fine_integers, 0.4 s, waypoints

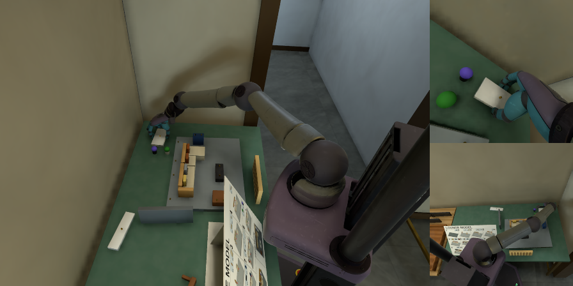R 756 -209 15, 0 0 -100, 93 36 0, 50, tips 15 16 124, 23 81 125, 6 81 125, -10 40 58, -21 41 53. Base. Camera 112 560 889, 31 -67 -68, -89 -45 4
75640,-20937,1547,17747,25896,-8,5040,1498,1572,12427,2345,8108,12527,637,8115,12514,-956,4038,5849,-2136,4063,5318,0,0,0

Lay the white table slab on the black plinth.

75384,-20825,4377,17578,26033,64,3600,1700,3879,11927,2246,6905,12425,593,6920,12214,-961,4114,5703,-2145,4204,5054,28,-55,0
